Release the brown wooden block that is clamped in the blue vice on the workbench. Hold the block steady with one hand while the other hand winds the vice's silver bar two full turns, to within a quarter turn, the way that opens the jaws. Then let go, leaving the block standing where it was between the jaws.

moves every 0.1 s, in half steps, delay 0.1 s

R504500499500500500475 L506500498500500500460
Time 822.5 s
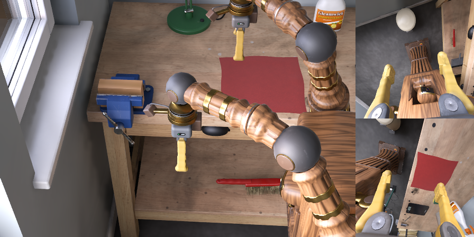C546 R539776583501600499507501600100e582719518 L498784491500600499507501600100e561725443

R487504500501500504500 L499504511509496501460
R463512501502500512500 L490514530523492506460e452522485
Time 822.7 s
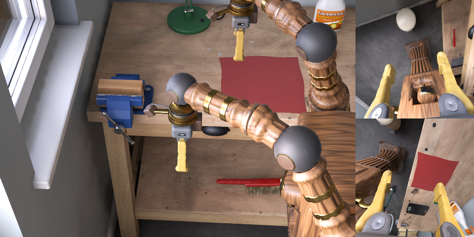C546 R538776583500600499507501600083e582719518 L498784491500600500507500600083e561725443

R440522502501500518500 L483524547534488508460e446522475
R427526501501500523500 L480530556541486511460e446522473
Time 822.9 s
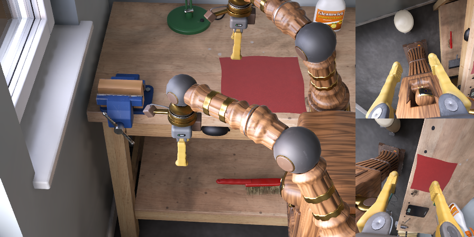C546 R534777583496600500507500600075e581719519 L497786495498600508504492600043e560725441

R423528501501500525500 L479530563545484511460
R421528501502500527500 L478530565546484513471
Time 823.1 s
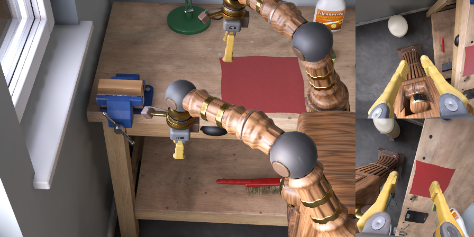C546 R528780583490600500507501600075e579719520 L494788499495598519500481598010e558725438

R421528501504500526500 L478528565548484513500
R421528501504500526500 L476526564548484513500
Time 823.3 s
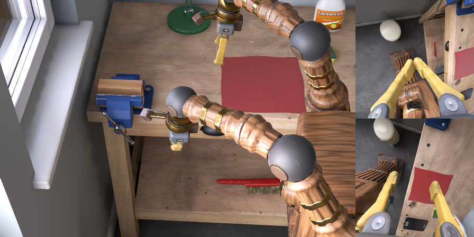C546 R521782583484599500507501600075e578720521 L493791504490595530497470595000e557725437

R421528501504500526500e446516523 L475526562548482513500
R421528501502500527500 L475524562546482513500
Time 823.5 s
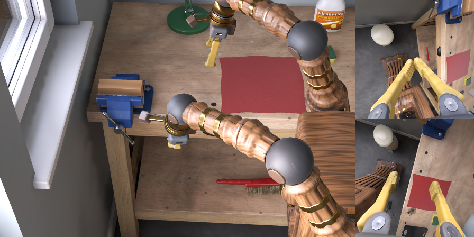C546 R515784583477597501507500600075e576720522 L490793509486590541494458590000e556726435

R421528501502500527500 L475524562546482513500
R419528502502500527500 L473524563546484513500
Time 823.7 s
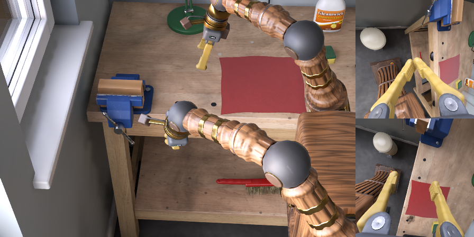C546 R509787584471596502507500600075e574720523 L488795514481584551492447584000e554726434

R419526502502500527500 L474524564548484513500
R419526502502500527500 L473522563548484513500
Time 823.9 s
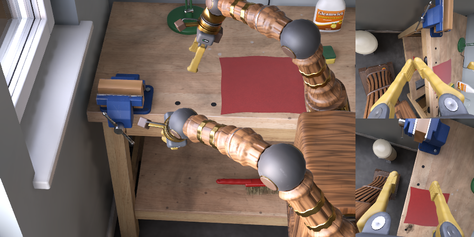C546 R502789584465593502506500600075e573721525 L486797519476577560490437577000e551728433

R421526501502500527500e442522530 L471520563548482513500
R421528501503500524500e442524530 L473520563546482513500
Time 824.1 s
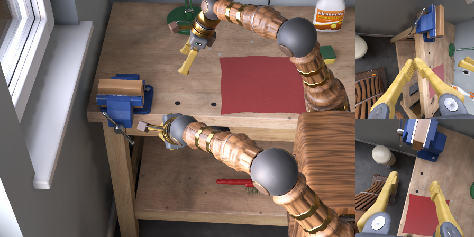C546 R495791584458591502506501600075e571721527 L483799524471568567489428568000e547731432

R421528501503500524500e441526533 L471518561546482513500
R421528501504500526500e443526538 L471518561546484513500
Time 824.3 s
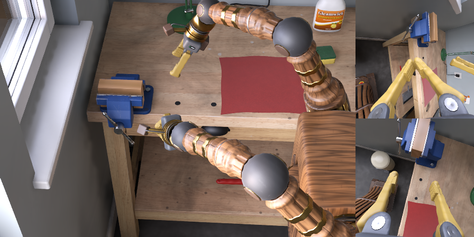C546 R489793584453588503506500600075e569722528 L481801529465558573489420558000e542735432

R421526501502500527500e443528540 L471518561548484513500
R421526501502502527500 L471516561548484513500
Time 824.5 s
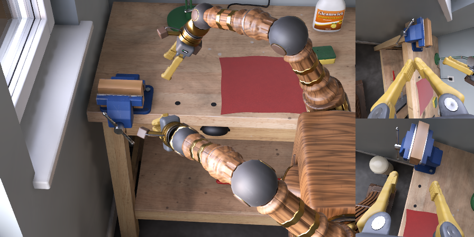C546 R483796584447585503506500600075e567723531 L478802534460548578489413548000e536740431

R421526501502500527500 L471516561548482513500
R421526501502500527500 L470514559546482513500
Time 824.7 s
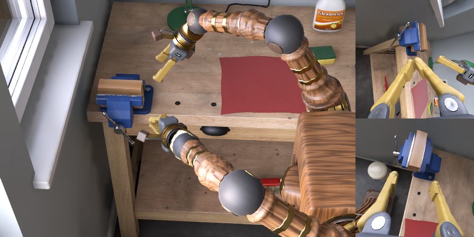C546 R476798584442581504507500600075e564724534 L476804539456537582490407536000e530748431

R421526503502500527500 L470512559548482513500
R423526502502500527500 L470512559548484513500
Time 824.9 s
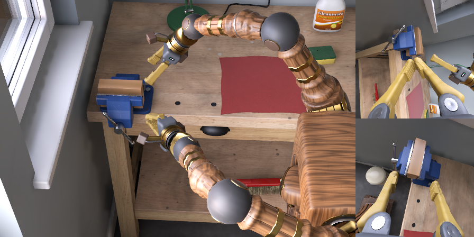C546 R470800584436577504506500600075e563725538 L473805544451525583492403524000e525757433

R438520502502500520500 L477508547539486511500
R463512501502502514500 L486504529
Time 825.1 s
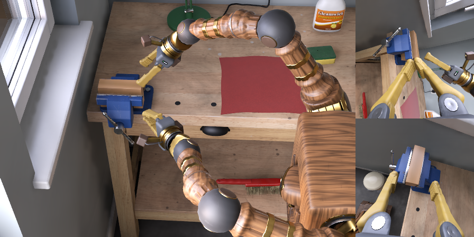C546 R464802584432573504506500600075e561726543 L470806548447514583494401513000e521768435

R485504500 L498498513514496504500
L503496503
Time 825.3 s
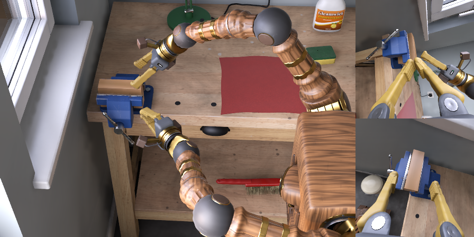C546 R461803584430571505507500600075e560726544 L469806550445509583495400508000e519772435

R504498499501500502500
hold
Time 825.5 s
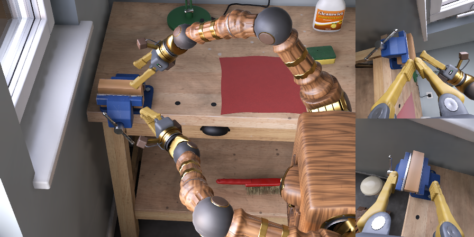C546 R461803584430571505507500600075e560726545 L469806550445508583495400507000e519773435

hold
hold
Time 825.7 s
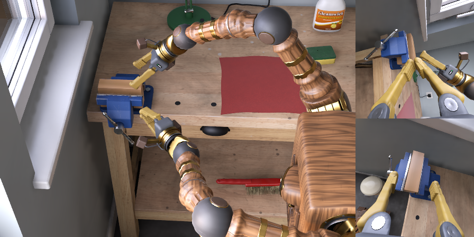C546 R461803584430571505507500600075e560726545 L469806550445508583495400507000e519773435

hold
R506498500 L508494500
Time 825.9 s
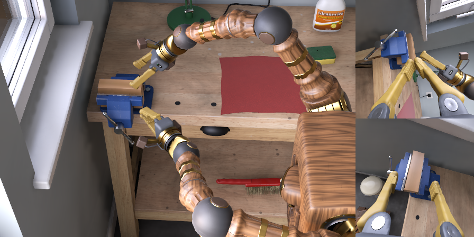C546 R461803584430571505507500600075e560726545 L469806550445508583495400507000e519773435

hold
hold
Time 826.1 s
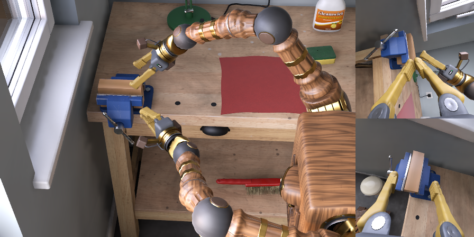C546 R461803584430571505507500600075e561726545 L469806550445508583495400507000e519773435

R506498500
hold
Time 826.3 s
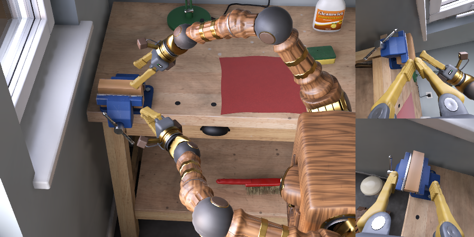C546 R462803584430571505507500600075e561726545 L470806550445508583495400507000e519773435

hold
hold
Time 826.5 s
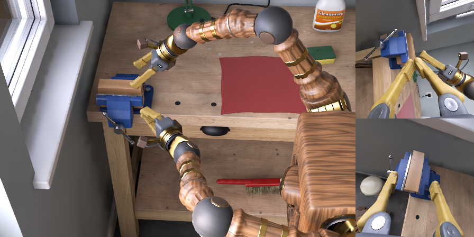C546 R462803584430571505507500600075e561726545 L470806550445508583495400507000e519773435

Re464528490 L506500500
R504498501 L506506500
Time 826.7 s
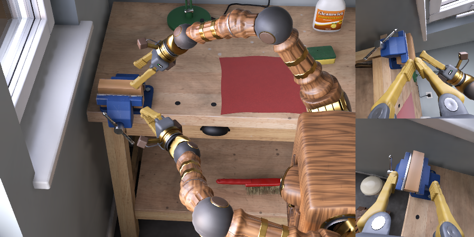C546 R462803584430571505507500600075e561726545 L470806550445508583495400507000e519773435

Re466538483 L506514500e496534507
R504496499e468546483 L504520499e496542507
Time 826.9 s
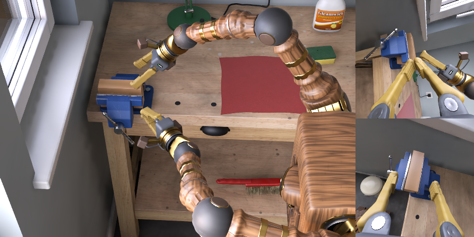C546 R462803584430571505507500600075e561727544 L470807550445508583495400507000e519774435

Re469554480 L504528499e498552507
Re471558480 L504532501e495560506
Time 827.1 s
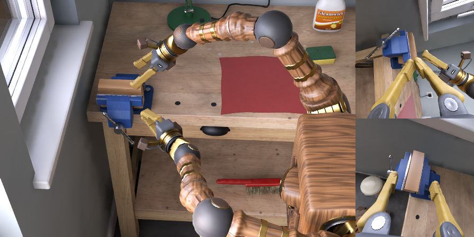C546 R462803584430571505507500600075e561729542 L470809550445508583495400507000e519775435

Re471562480 L504540501e495568506
Re471566482 L504544501e495572504
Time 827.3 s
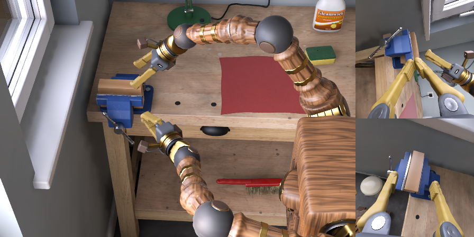C546 R462802584430571505507500600075e561732540 L470812550445508583495400507000e519778436

Re472570483 L504550501e495576504
Re473572485 L504552501e495580504
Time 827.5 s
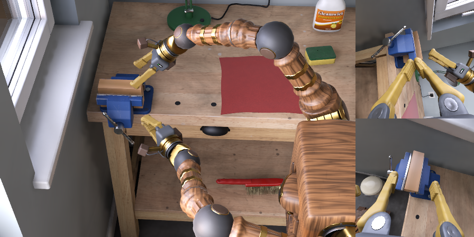C546 R462802584429571505507500600075e562735539 L470816550445508583495400507000e519783436

Re473574487 L504556499e495582504
Re474576489 L506556498e495584504
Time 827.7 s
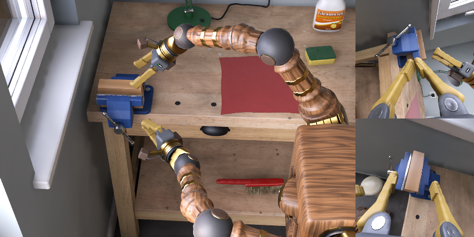C546 R462802584430571505507500600075e562739537 L470821550445508583495400507000e519787436

Re472578492 L504558499e495584504
Re473578494 L504556499e495582504
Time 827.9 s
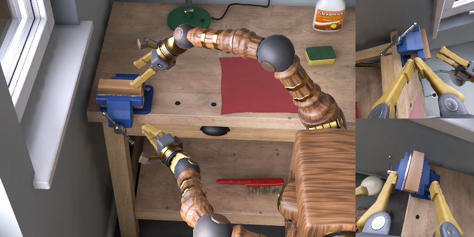C546 R462802584430571505507500600075e563744536 L470826549445508583495400507000e519792435

Re472578498 L504554501e495582506
Re471576501 L504552501e495578506
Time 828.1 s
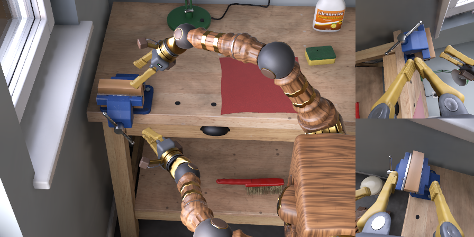C546 R462802584430571505507500600075e563748535 L470830550445508583495400507000e519796435

Re472572504 L504548501e495574504
Re471566507 L504542501e495570504
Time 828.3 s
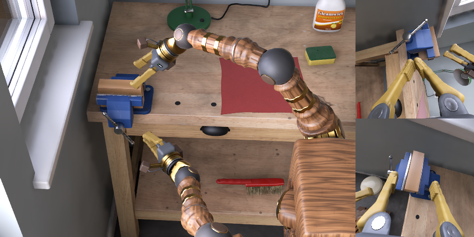C546 R462802584430571505507500600075e563753534 L470834550445508583495400507000e519801436

R504500499e469558509 L504538501e495564504
Re469552509 L504532499e495556504
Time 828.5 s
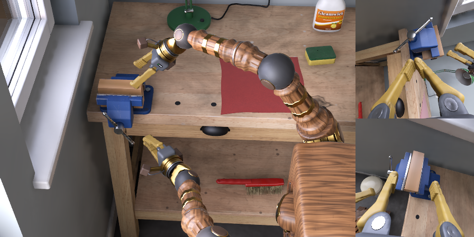C546 R462802584430571505507500600075e564756534 L470838550445508583495400507000e519804436

L504526499e495550504
R504502499 L504518499e495542504
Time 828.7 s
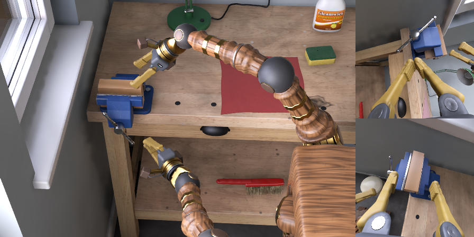C546 R462802584430571505507500600075e564758534 L470840550445508583495400507000e519806436

Le495534504
R504500501
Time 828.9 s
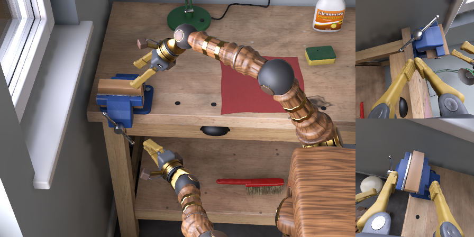C546 R462803584430571505507500600075e564760534 L470841550445508583495400507000e519808436

hold
hold
